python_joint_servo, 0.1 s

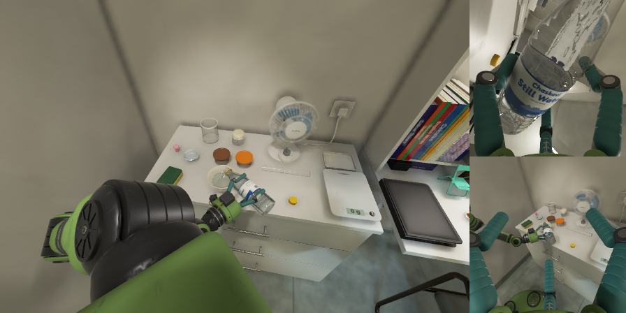R joints 32 24 -2 127 -78 76 -43, 395 -42 452, 8 99 -7, 93 -5 36, 102. L joints -43 38 -4 110 73 37 -71, 382 373 101, 99 14 0, -12 84 53, 85. Torso joints 741. Camera 97 67 662, 40 58 -71, 82 -57 0
right.servo_j([0.566, 0.418, -0.031, 2.216, -1.355, 1.333, -0.755])
right.gripper.move(0.102)
left.servo_j([-0.750, 0.669, -0.072, 1.921, 1.270, 0.654, -1.242])
left.gripper.move(0.085)
torso.move(0.741)

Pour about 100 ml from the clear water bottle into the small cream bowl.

right.servo_j([0.565, 0.419, -0.029, 2.217, -1.354, 1.333, -0.755])
left.servo_j([-0.754, 0.669, -0.070, 1.929, 1.274, 0.653, -1.240])
left.gripper.move(0.080)
